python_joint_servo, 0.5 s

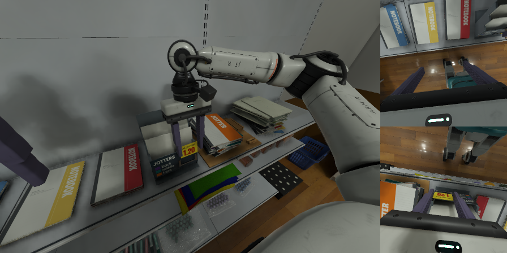R joints 109 41 -92 104 -68 100 -115, 405 -176 118, -12 -1 -99, 1 100 -1, 63. L joints 149 39 -109 107 -43 98 -117, 334 166 263, 0 0 -100, 0 -100 0, 128. Torso joints 392. Base. Head -28 36. Camera 147 -40 416, 71 -38 -59, -47 -88 0
right.servo_j([1.897, 0.722, -1.607, 1.808, -1.183, 1.747, -2.013])
right.gripper.move(0.063)
left.servo_j([2.593, 0.685, -1.909, 1.865, -0.744, 1.702, -2.043])
left.gripper.move(0.128)
torso.move(0.392)
base.move(0.000, 0.000, 0.000)
head.move(-0.486, 0.633)

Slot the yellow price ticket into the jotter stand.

right.servo_j([1.874, 0.704, -1.621, 1.784, -1.207, 1.718, -2.026])
right.gripper.move(0.060)
left.servo_j([2.593, 0.685, -1.908, 1.864, -0.743, 1.702, -2.044])
head.move(-0.485, 0.633)
